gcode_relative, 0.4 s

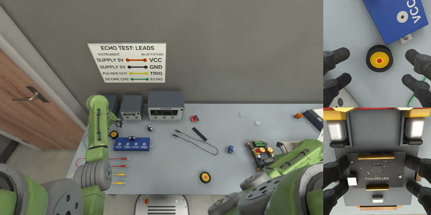R 280 -603 849, 0 0 -100, 0 -100 0, 66, tips 18 -41 147, 18 41 147, -18 47 147, -18 -47 147. L 483 296 898, 0 0 -100, -87 50 0, 67, tips 19 42 146, 18 -41 147, -18 -42 147, -18 42 147. Base. Head 0 52. Camera 108 -1 1598, 62 0 -79, 0 -100 0

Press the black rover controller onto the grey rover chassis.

T1 G91 G1 X0.0 Y0.0 Z0.0 A0.0 B0.0 C0.0 S68.5
T1 M100 (thumb) 0.6 -5.5 -1.2
T1 M100 (index) 0.0 7.2 0.2
T1 M100 (middle) 0.0 2.0 0.1
T1 M100 (ring) 0.0 -2.6 -0.1
T2 G91 G1 X0.0 Y0.0 Z0.0 A0.0 B0.0 C0.0 S67.5
